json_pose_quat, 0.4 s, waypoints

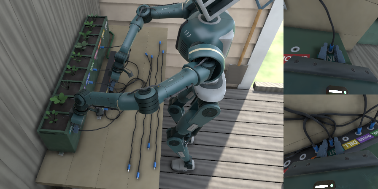R 519 60 854, 29 27 -92, -2 96 28, 23. L 610 426 952, 28 18 -94, 0 98 19, 23. Base. Camera 214 1028 1961, 8 -64 -76, -99 -12 -1
{"right": {"position": [0.519, 0.060, 0.854], "rotation": [0.144, 0.010, 0.980, 0.139], "gripper": 0.023}, "left": {"position": [0.610, 0.426, 0.952], "rotation": [0.140, 0.014, 0.986, 0.094], "gripper": 0.023}, "base": [0.000, 0.000, 0.000]}

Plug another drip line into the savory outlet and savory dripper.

{"right": {"position": [0.517, 0.060, 0.857], "rotation": [0.144, 0.010, 0.980, 0.138], "gripper": 0.026}, "left": {"position": [0.608, 0.427, 0.956], "rotation": [0.144, 0.013, 0.985, 0.095], "gripper": 0.026}}
